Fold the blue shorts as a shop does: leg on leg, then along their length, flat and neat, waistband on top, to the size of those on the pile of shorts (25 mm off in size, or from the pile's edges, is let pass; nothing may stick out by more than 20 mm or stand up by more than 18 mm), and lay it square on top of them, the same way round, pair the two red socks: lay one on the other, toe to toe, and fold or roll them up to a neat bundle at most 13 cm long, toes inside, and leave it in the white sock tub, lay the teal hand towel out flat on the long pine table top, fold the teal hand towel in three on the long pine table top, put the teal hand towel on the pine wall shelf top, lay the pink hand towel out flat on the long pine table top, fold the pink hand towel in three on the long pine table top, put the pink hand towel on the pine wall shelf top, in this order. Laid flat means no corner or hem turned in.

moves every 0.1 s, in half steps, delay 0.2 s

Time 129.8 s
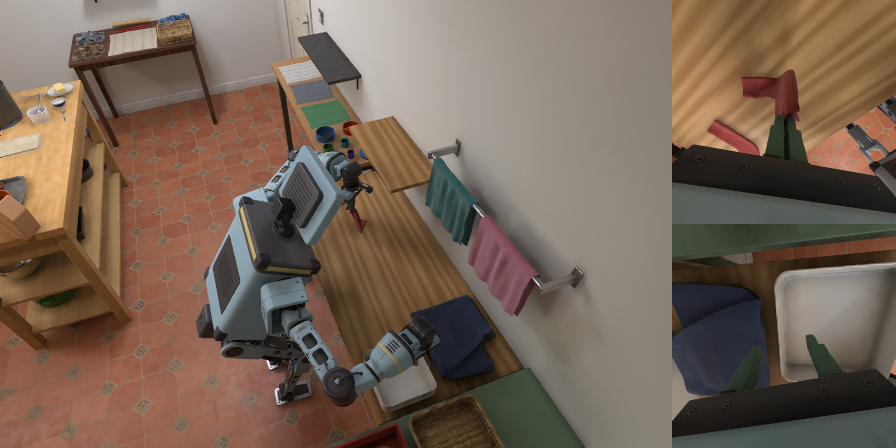C547 R561869426514599505414514452060e488825383 L501848599499600500440499420003e444813646

L496438507500514500500e489456494
L497440510500520500500e489452492
L495442513500524500500e488460493
L493444517500524500500
L495454518500520500500
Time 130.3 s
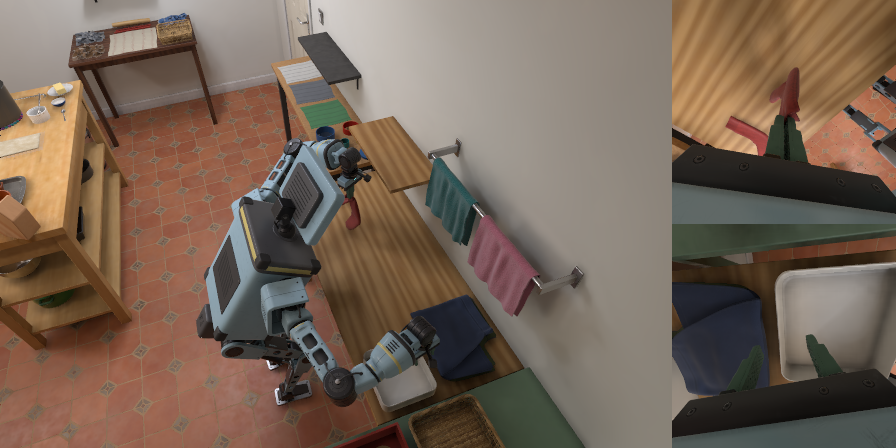C547 R561869425514599505414514452060e488826383 L500831601499600500428499431003e441800644

L494466515500516500500
L497482510
hold
L500500500
hold
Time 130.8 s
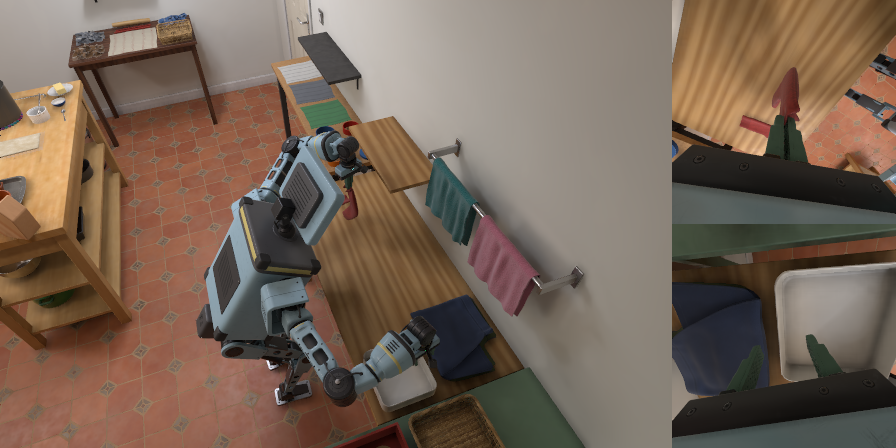C547 R561869425514599505414514452060e488826383 L499823604499600500420499439003e440798644

hold
hold
hold
hold
hold
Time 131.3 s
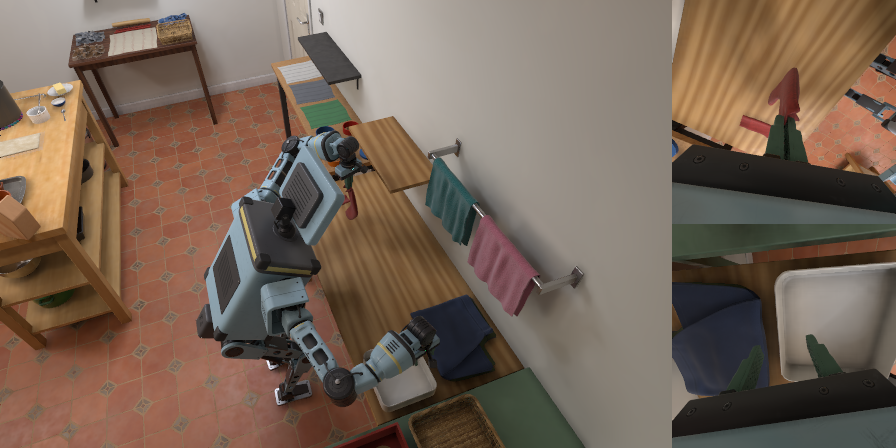C547 R561869425514599505414514452060e488826383 L499823604499600500421499439003e440798644

hold
hold
hold
hold
hold
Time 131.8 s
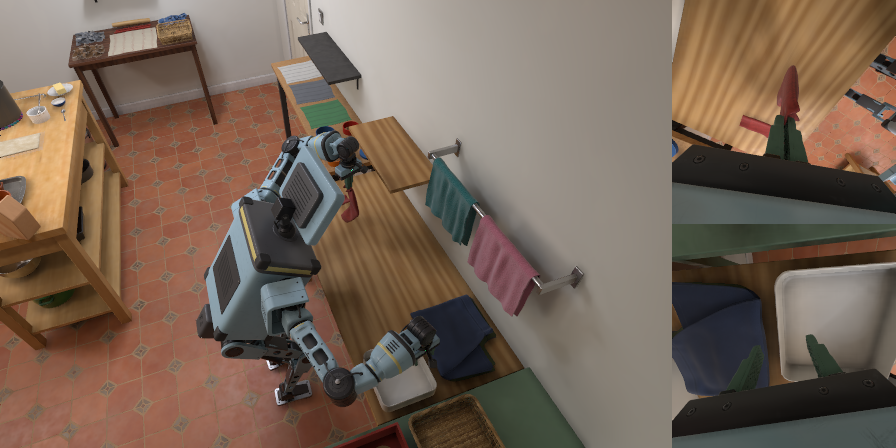C547 R561869425514599505414514452060e488826383 L499823604499600500421499439003e440798644

hold
hold
hold
hold
hold
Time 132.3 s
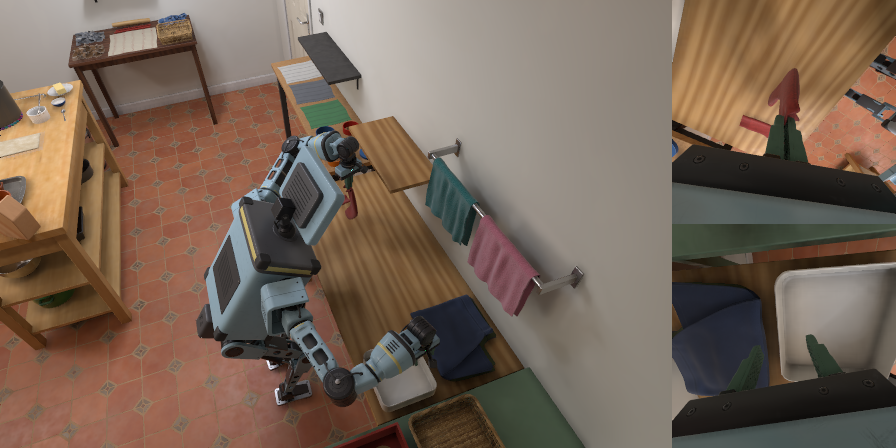C547 R561869425514599505414514452060e488826383 L499823604499600500421499439003e440798644

hold
hold
hold
hold
hold
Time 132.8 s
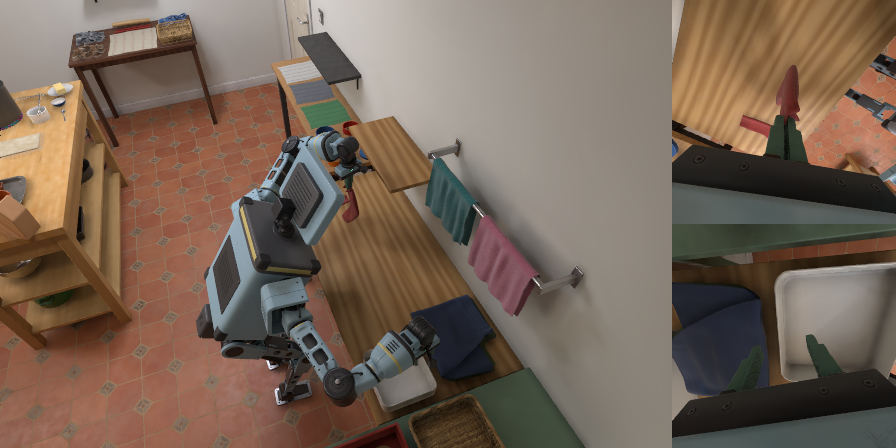C547 R561869425514599505414514452060e488826383 L499823604499600500421499439003e440798644

hold
hold
hold
hold
hold
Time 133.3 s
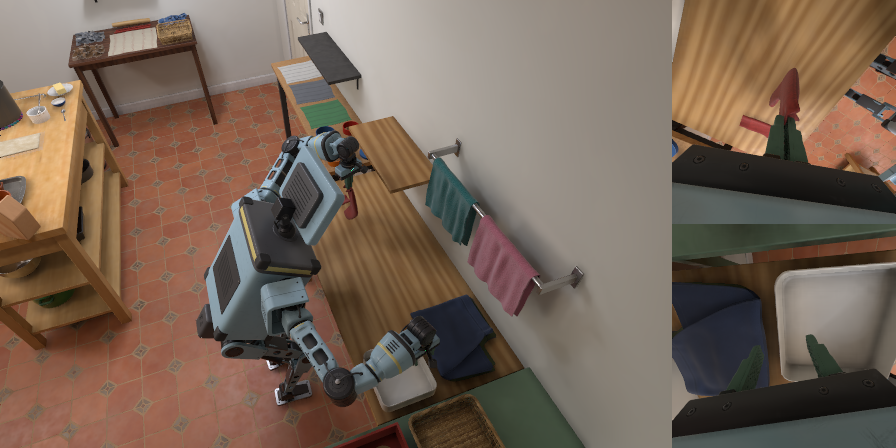C547 R561869425514599505414514452060e488826383 L499823604499600500421499439003e440798644

hold
hold
hold
hold
L499500506499506497500
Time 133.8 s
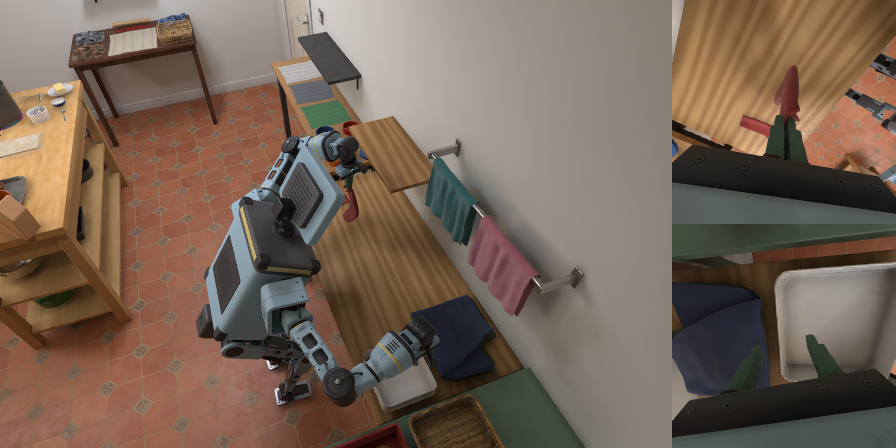C547 R561869425514599505414514452060e488826383 L499823604499600500421499439003e440798644

L500500513500510496500
L498502521499514493500
L497502523500518491500
L497502528501520489500
L497500528501520489500
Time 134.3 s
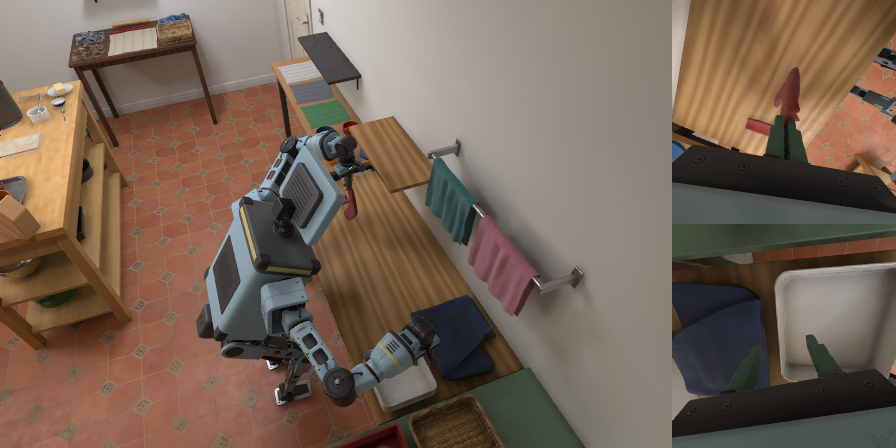C547 R561869425514599505414514452060e488826383 L499824609505600500414504449003e437800646

L499502529500520491500
L499504529500520491500
L499504527501520489500
L499502529501518489500
L497502528500518491500
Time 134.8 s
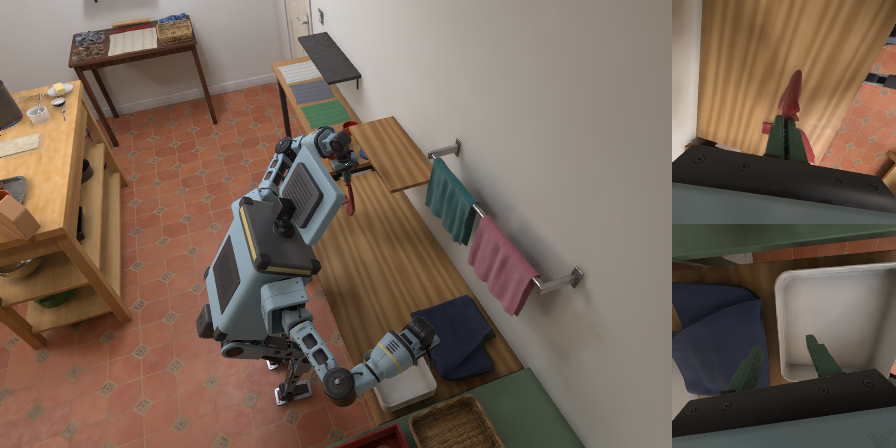C547 R561869425514599505414514452060e488826383 L499824616515599498407513466003e430804650

L499504529500520491500
L500504530499520488500
L499504529499520488500e470510509
L499504529501518489500e471506507
L499504529503516490500
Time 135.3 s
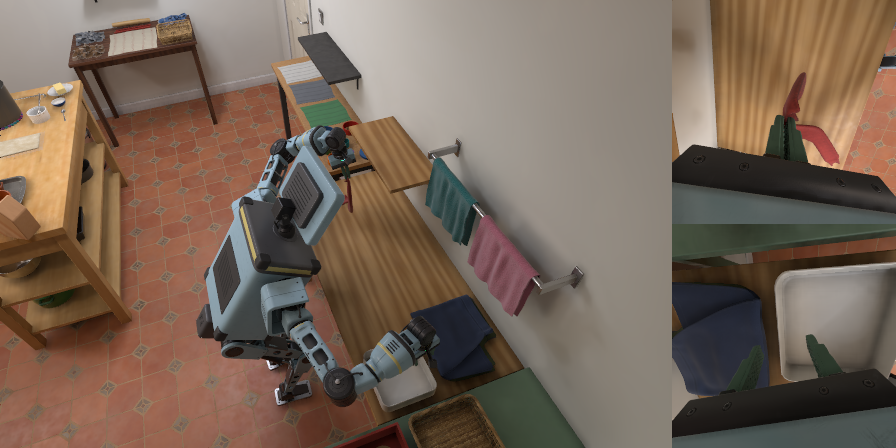C547 R561869425513599505414514452060e488826383 L499825624522597494404521481003e423808653

L499504529503516490500
L499506531506516489500
L499506531506516489500
L500506530503516490500
L499506531504516488500
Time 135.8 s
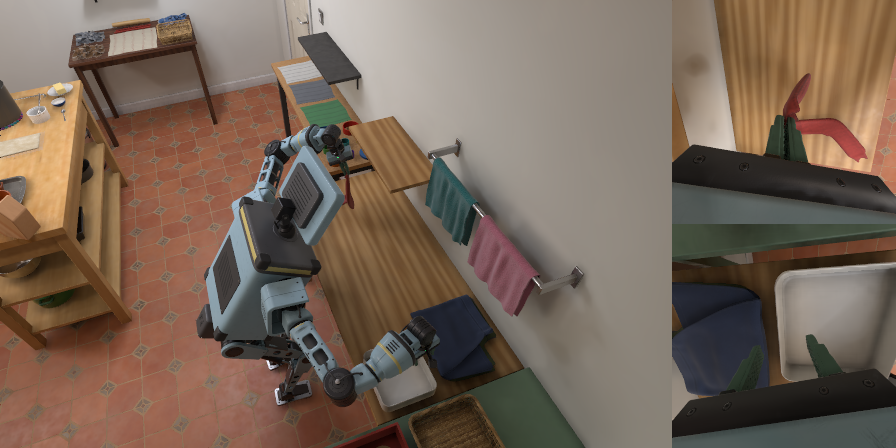C547 R561869425514599505414514452060e488826383 L498827632531595493405531499003e416811655

L499508531504516488500
L499508531504516488500
L502508530503516490500
L502508530503516490500
L500510530503514490500
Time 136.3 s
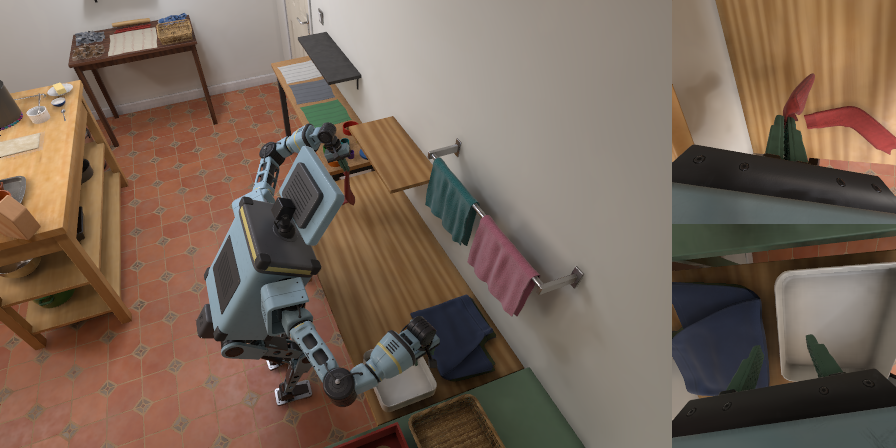C547 R561869425514599505414514452060e488826383 L499829640539592491409540512003e410815656

L499508527505512491500
L501504519504510493500
L502502510
hold
L500500500
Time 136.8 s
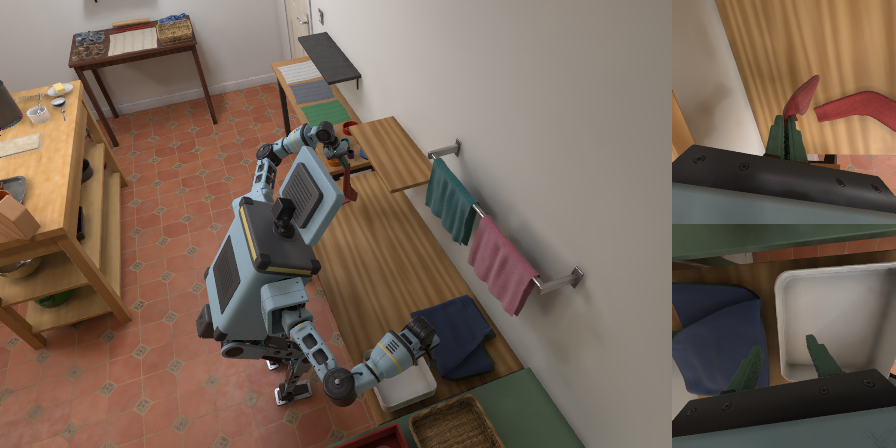C547 R561869425514599505414514452060e488826383 L499830646544589489413545522003e406817657

hold
hold
hold
hold
hold
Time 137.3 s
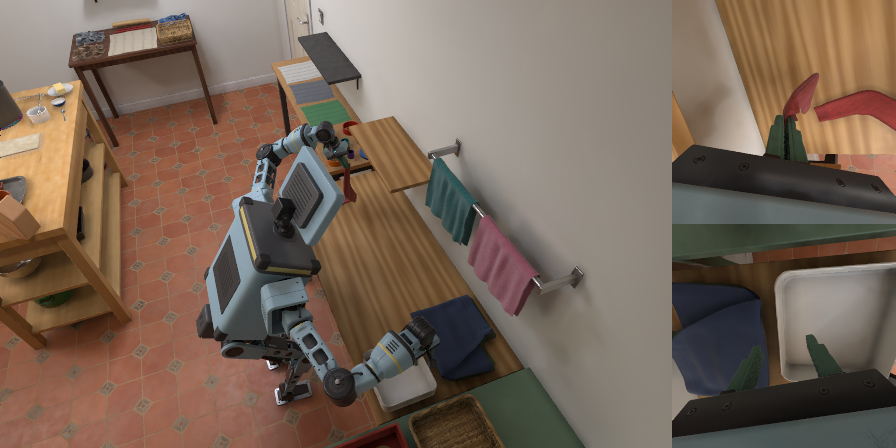C547 R561869425514599505414514452060e488826383 L499830646544589489413545522003e406817657

hold
hold
hold
hold
hold
